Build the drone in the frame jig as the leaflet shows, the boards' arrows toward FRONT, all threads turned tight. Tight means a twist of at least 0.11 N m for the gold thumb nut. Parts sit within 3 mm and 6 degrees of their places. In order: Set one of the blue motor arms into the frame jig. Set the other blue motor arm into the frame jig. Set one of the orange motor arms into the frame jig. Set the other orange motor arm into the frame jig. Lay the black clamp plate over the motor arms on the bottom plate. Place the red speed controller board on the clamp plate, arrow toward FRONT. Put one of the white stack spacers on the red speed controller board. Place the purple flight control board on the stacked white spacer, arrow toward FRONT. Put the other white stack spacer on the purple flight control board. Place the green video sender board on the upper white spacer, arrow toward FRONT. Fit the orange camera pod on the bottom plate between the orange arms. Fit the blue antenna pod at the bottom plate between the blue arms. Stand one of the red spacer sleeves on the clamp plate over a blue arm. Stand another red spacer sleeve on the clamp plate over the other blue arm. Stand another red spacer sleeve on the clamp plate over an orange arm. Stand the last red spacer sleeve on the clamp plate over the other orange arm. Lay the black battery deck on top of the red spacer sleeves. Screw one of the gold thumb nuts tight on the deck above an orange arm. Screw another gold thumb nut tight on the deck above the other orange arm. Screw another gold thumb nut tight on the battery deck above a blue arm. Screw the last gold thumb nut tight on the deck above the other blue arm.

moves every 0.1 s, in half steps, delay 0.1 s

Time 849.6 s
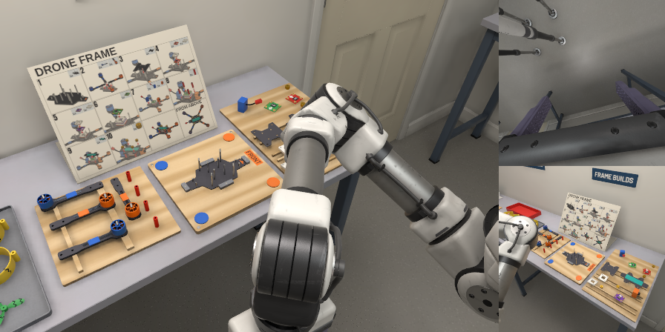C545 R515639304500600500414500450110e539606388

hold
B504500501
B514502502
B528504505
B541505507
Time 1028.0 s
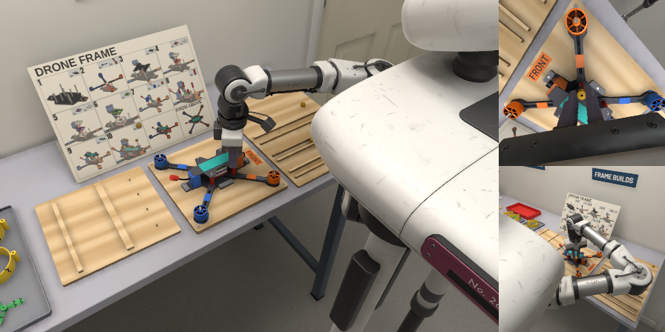C545 R497685442500600500478500402014e583638468

R500500500500616500500
R500500500500616500500
R500500500500616500500
R500500500500618500500
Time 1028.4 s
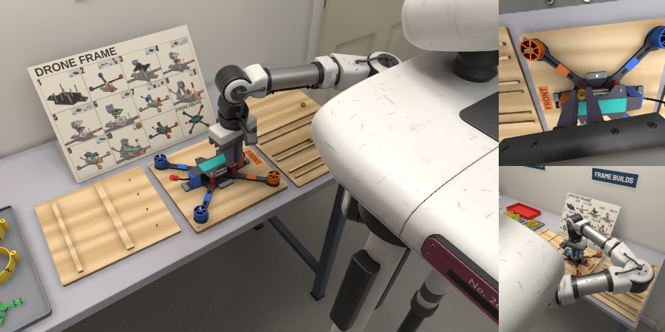C545 R497685442500600500414500449014e584633467

R500500500500618500500
R500500500500618500500
R500500500500616500500
R500500500500616500500
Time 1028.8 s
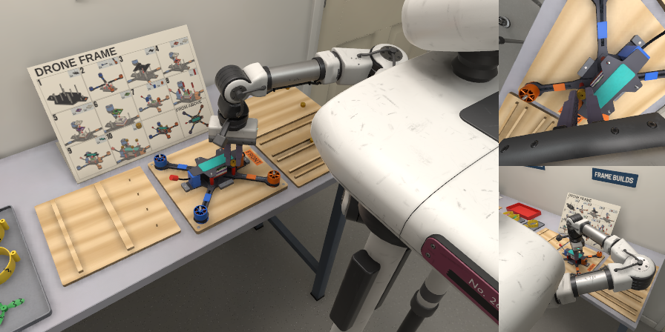C545 R497685442500600500404500528014e584627466

R500500500500616500500
R500500500500618500500
R500500500500618500500
R500500500500614500500
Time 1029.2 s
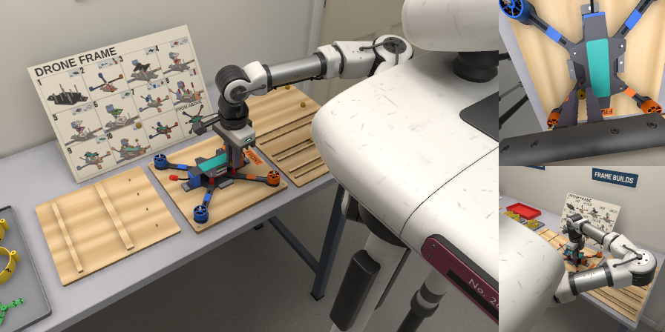C545 R497685442500600500446500584014e584622465

R500500500500592500500
R500500502500568500500
R500500502500556500500
R500500502500554500500
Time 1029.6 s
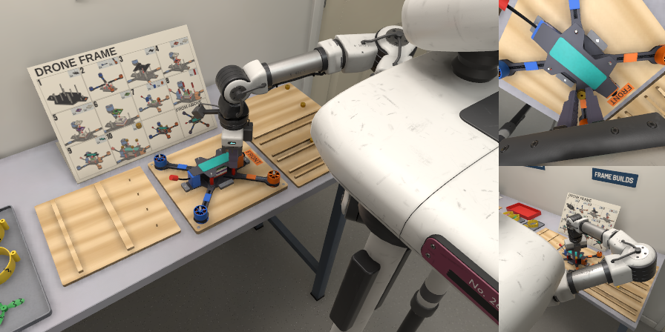C545 R497685442500600500513500599014e584616463

R498500500500554500500e498504502
R500500500500552500500e499518506
R500500500500552500500
R500500500500552500500
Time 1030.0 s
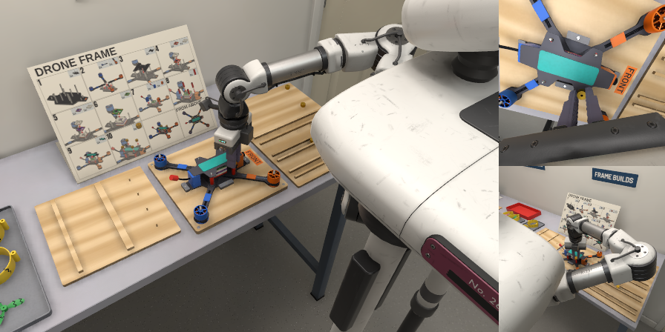C545 R497685442500600500549500587014e584617464

R500500500500554500500
R500500502500554500500e499490496
R500500500500552500500e499514504
R500500502500552500500e499520506
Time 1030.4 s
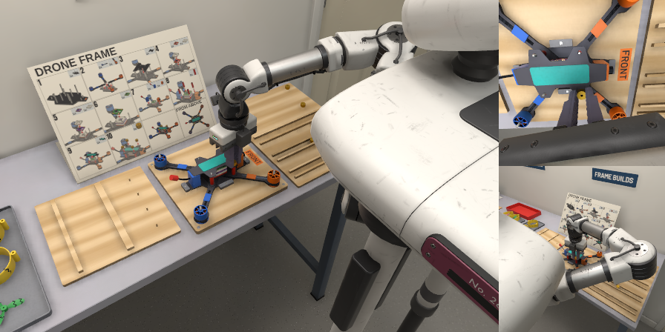C545 R497685442500600500577501563014e584616463

R500500500500554500500
R500500500500552500500
R500500500500540498500
R500500500500526498500
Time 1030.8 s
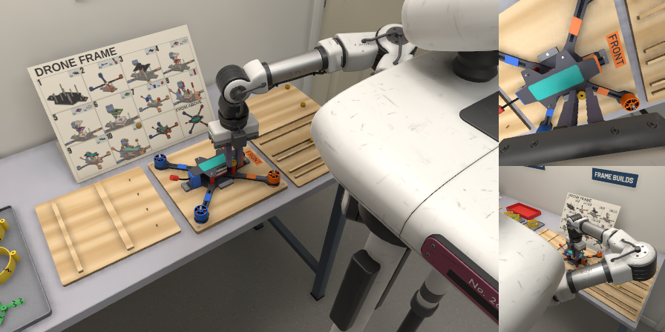C545 R497685442499600500595501532014e584615463

R500500500500520500500e500500500
R500500500502518500500
R500500502500518500500
R500500500500518500500
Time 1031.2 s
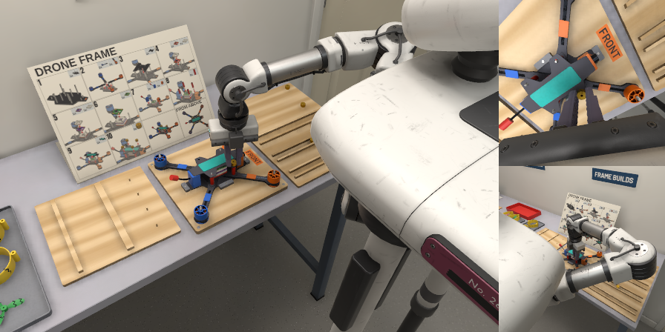C545 R497685442500600500598500519014e584614463

R500500500500518500500e502504502
R500500500500518500500e501514504
R500500500500518500500e501520506
R500500502500518500500e501518506
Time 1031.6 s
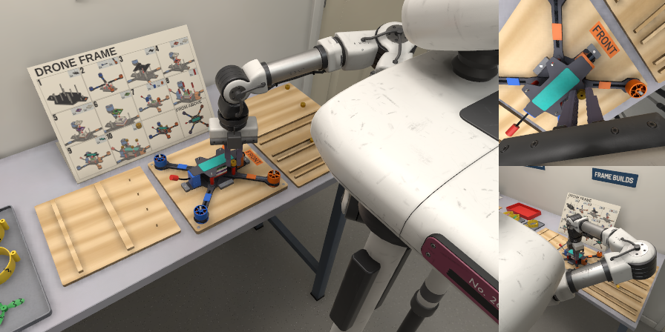C545 R497685442500600500600500509014e584615463

R500500502500518500500
R500500502500520500500
R500500500500520500500
R500500500500498500500
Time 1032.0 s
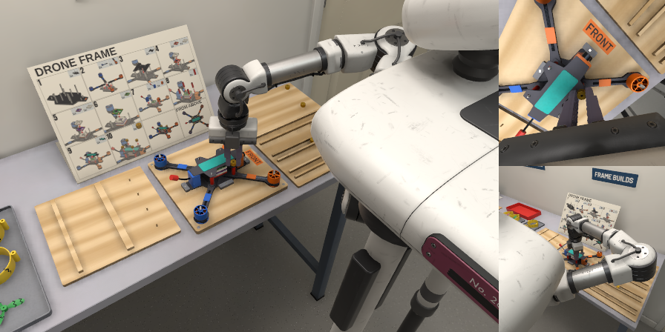C545 R497685442500600500600500494014e584617464

hold
hold
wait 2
R500500500500500500510
R500500500500500500509
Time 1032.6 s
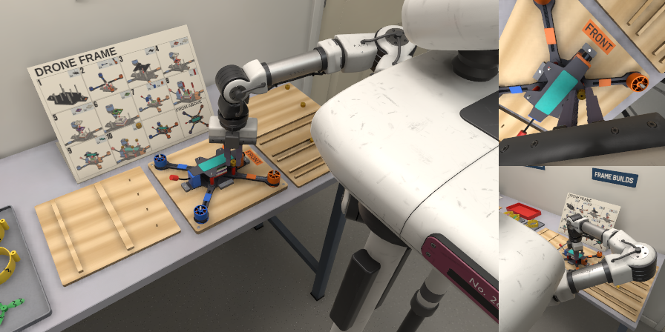C545 R497685442500600500600500497014e584617464

hold
hold
hold
R505488507500494500500
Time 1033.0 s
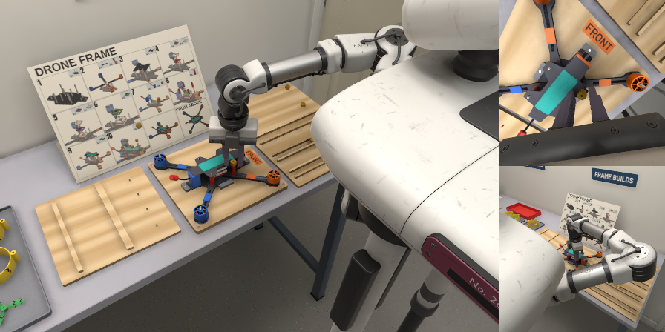C545 R497685442500600500600500497023e584617464

R511472516500486500500
R528466546500464500500
R548474578500440500500
R566488602500420500500
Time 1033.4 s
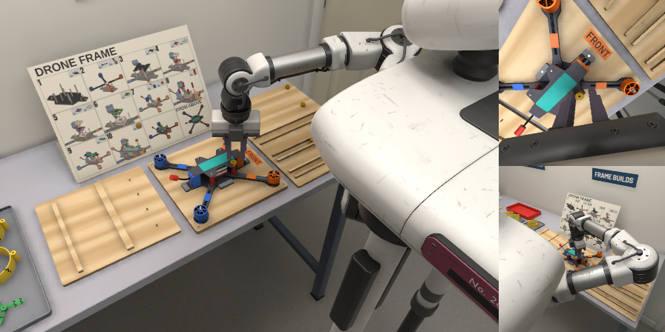C545 R501680448500600500599500514023e592618462

R572496614500412500500
R573500618500408500500
R575500618500406500500e554548484
R575502618500404500500
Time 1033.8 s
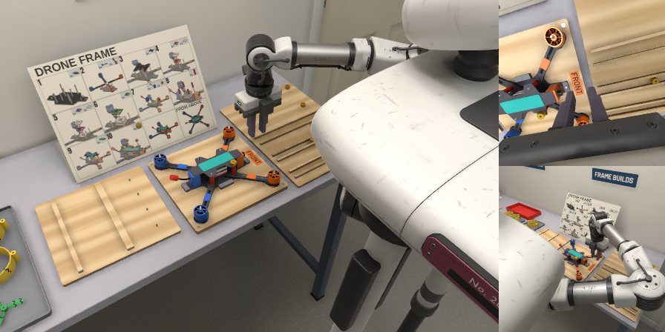C545 R513679468500600499578501562023e603625459

R575502618502404500500
R575502618502406500500
R575500618502406500500
R575502620502406498500
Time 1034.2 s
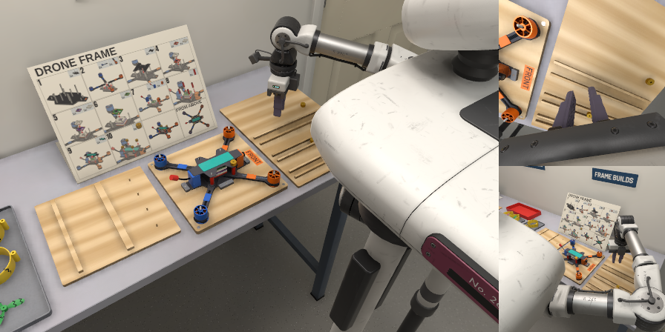C545 R531679495499600499516501599023e612634456

R571504617502406498500
R562516603500416500500
R551528585500432500500
R534536555502454498500
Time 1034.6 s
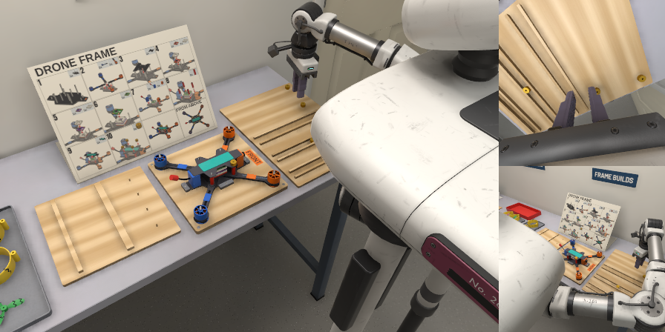C545 R545681517499600499457501590023e611637457

R517536530502476498500
R502524509
R500510502
R498500500
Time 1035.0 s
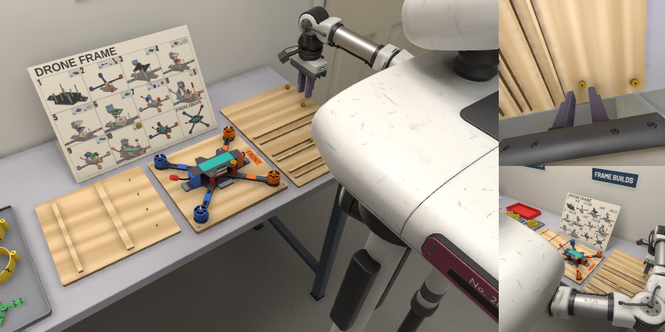C545 R549687522500600499443501582023e610639457

hold
R498502500
R498518500
R500540500502498500500
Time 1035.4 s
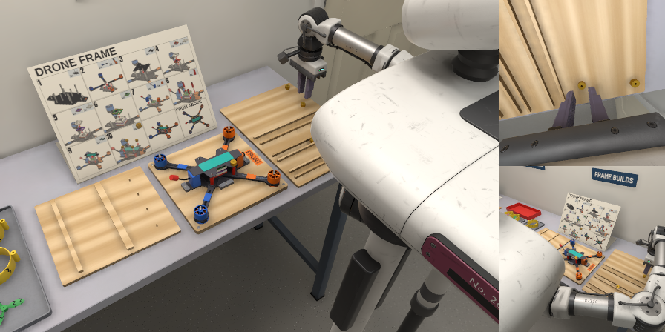C545 R549688522500600500443500582023e610639457

R500548500
R502544500500500500486
R500526500
R500512500
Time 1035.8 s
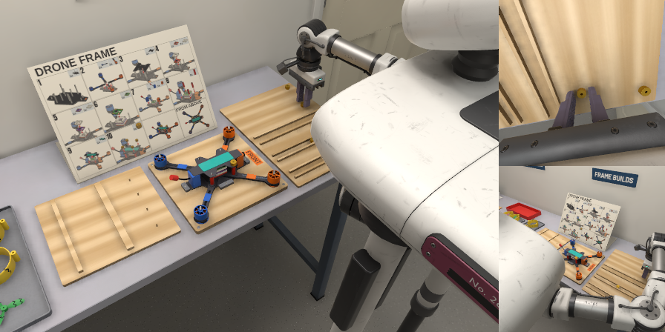C545 R549696522500600500443500582023e611643457

hold
hold
hold
hold
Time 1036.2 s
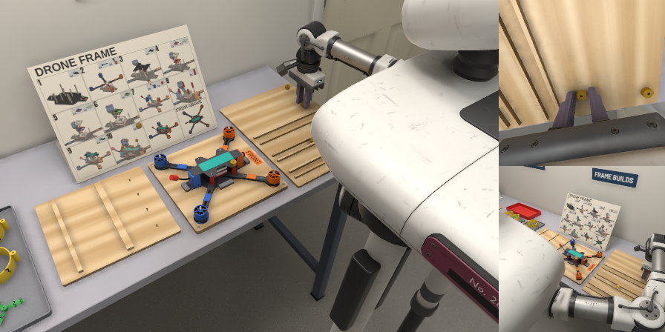C545 R549697522500600500443500582016e611644457

hold
hold
R500500500500500500494
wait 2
R498476500
R494452497500496500500
R486426487500488500500
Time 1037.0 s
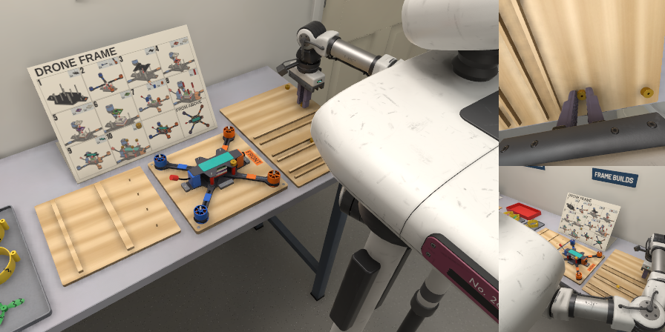C545 R548694522500600500443500582015e611641457

R475420473500476500500
R455434449500456500500e496478501
R438456429500438500500e493488503
R423480414498424500500e489498506
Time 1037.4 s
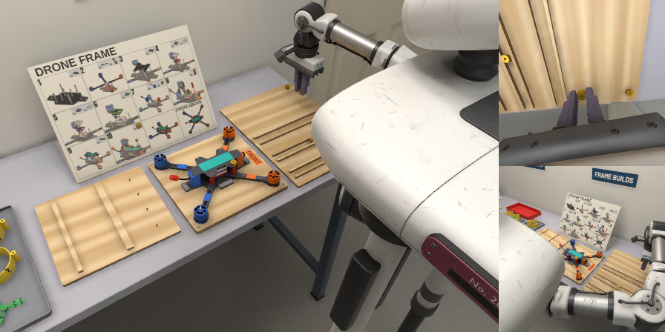C545 R544681517500600501430500571015e610636457

R416492407498416500500
R411498401498412502500e478480510
R413500400498412502500e473474511
R413500400500412500500e462484517
